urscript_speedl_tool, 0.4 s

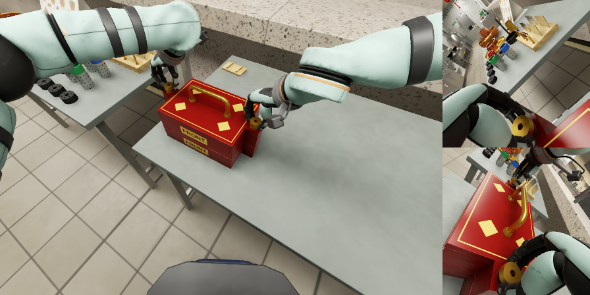R 84 333 300, 0 100 -1, -53 1 85, 25, tips 12 21 104, 20 59 106, 5 59 106. L -159 332 448, 1 100 0, 88 -1 -47, 26, tips 13 -20 104, 20 -58 105, 5 -58 106. Base. Camera 473, -1 83 56, 100 1 0

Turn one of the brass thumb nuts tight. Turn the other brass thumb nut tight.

speedl(in_tool([0.002, 0.006, 0.000, 0.00, -0.01, 2.17]), a=5) # right
rq_move(231) # right
set_thumb([0.005, 0.024, -0.007]) # right
set_index([-0.002, -0.011, -0.004]) # right
set_middle([0.000, -0.006, -0.005]) # right
speedl(in_tool([-0.005, -0.005, 0.000, -0.01, -0.02, 2.16]), a=5) # left
rq_move(224) # left
set_thumb([0.000, -0.014, -0.003]) # left
set_index([0.000, 0.008, -0.002]) # left
set_middle([0.000, 0.011, -0.005]) # left
set_base([0.000, 0.000, 0.000])
